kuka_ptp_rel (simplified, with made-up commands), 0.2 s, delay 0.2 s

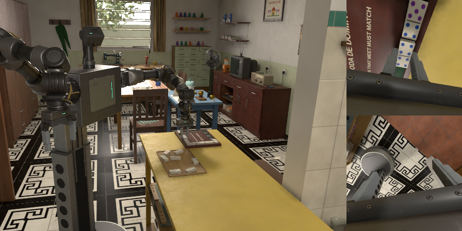R joints -2 129 -1 115 -69 33 121, 353 -540 345, 0 0 -100, 0 -100 0, 110. L joints 94 71 -121 105 -63 -6 -110, 404 509 38, 0 0 -100, -79 -61 0, 26. Torso joints 802. Base. Camera 1114 -1291 734, -39 88 -28, 91 41 2

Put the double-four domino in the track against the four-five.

R: PTP_REL {A1 -0.10, A2 0.01, A3 0.03, A4 -0.07, A5 0.02, A6 0.01, A7 -0.02}
L: PTP_REL {A1 -0.22, A2 -0.09, A3 -0.05, A4 -0.13, A5 0.23, A6 -0.05, A7 -0.05}
L: GRIP(0.4)
